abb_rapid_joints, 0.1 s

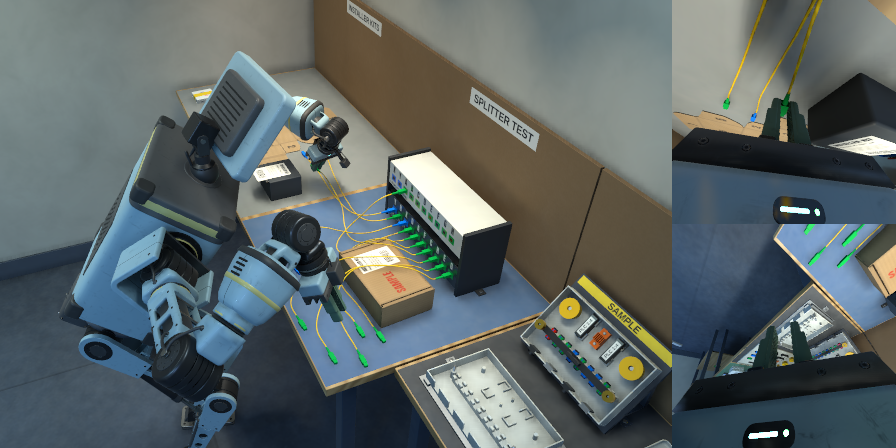R joints 157 75 -85 115 -85 108 -125, 449 -417 271, 37 -10 -92, 29 96 1, 19. L joints 144 68 -115 107 -95 110 -22, 434 476 58, -26 42 -87, -85 -53 0, 11. Torso joints 301. Base. Camera 391 -1278 1149, 5 79 -61, 100 -6 0
T_ROB_R: MoveAbsJ [157.4,75.4,-84.7,114.6,-84.9,107.6,-124.7], vmax, fine, tool0;
T_ROB_R: g_MoveTo 19.4;
T_ROB_L: MoveAbsJ [144.4,67.6,-114.7,107.0,-95.0,110.3,-21.7], vmax, fine, tool0;
T_ROB_L: g_MoveTo 10.6;
Set_torso [300.6];
Set_base [0.0,0.0,0.0];

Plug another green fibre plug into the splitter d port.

T_ROB_L: MoveAbsJ [144.9,62.6,-112.2,109.2,-93.6,111.2,-24.6], vmax, fine, tool0;
T_ROB_L: g_MoveTo 0.0;
Set_base [-0.1,0.0,0.0];
